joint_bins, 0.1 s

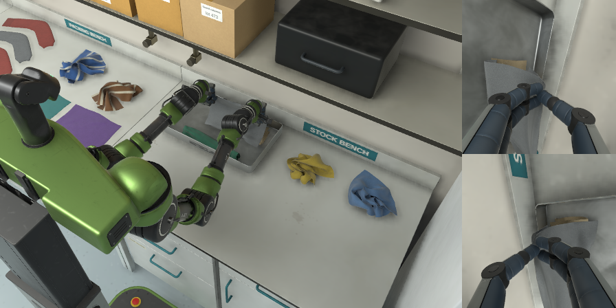R joints -11 31 72 -27 -25 -152, 838 -112 148, 64 1 -76, -76 2 -64, 0, tips 0 -8 145, 12 4 146, -12 4 147. L joints -12 29 75 -33 -28 -145, 825 117 146, 64 1 -77, 76 8 64, 0, tips 0 6 145, 12 -3 146, -12 -3 147. Torso joints 696. Base. Camera -279 -707 1437, 53 35 -77, 54 -84 -1

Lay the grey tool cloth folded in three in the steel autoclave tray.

128 131 120 123 132 133 0 128 128 128 128 128 128 128 128 128 128 131 121 123 132 134 1 128 128 128 128 128 128 128 128 128 128 128 128 128
